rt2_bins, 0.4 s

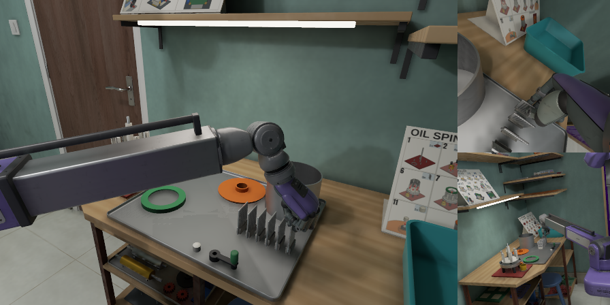R 717 -562 82, 12 17 -98, 14 -98 -16, 0, tips 16 39 122, 23 53 121, 5 53 121, -9 31 78, -18 32 70. Base. Camera 193 -738 484, 75 53 -39, 59 -81 3

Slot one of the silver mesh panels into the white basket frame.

0 128 128 132 128 128 128 255 128 128 128 128 128 128 128 128 128 128 128 128 128 128 128 128 128 128
